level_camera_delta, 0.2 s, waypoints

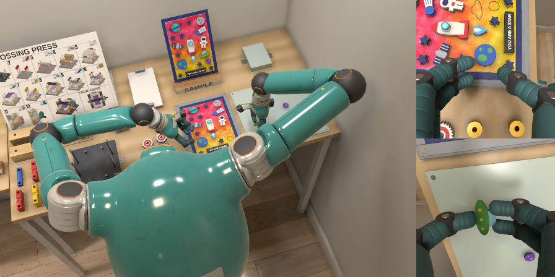R 124 1333 881, 0 100 1, -21 -1 98, 14, tips 0 -18 129, 12 12 131, -12 14 131. L -123 1302 819, 56 81 16, 27 1 -96, 26, tips 0 22 145, 12 -21 146, -12 -21 147. Base. Camera 1381, -4 85 53, 100 4 0

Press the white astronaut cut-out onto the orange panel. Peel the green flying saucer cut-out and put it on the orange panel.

R445505499500497501486t500504498i500498499m500496498 L500500499499500500501t500500500i500499500m500500500 B500500500
